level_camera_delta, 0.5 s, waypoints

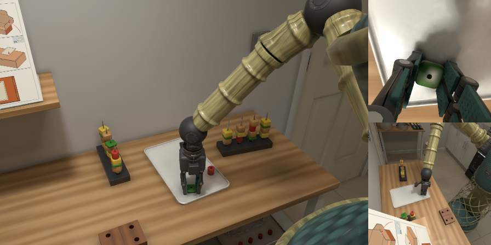R 31 789 800, -1 100 0, 100 0 8, 32. Base. Camera 814, 0 55 83, 100 -1 0

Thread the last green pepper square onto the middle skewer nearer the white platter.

R512443516500497500499 B500500500
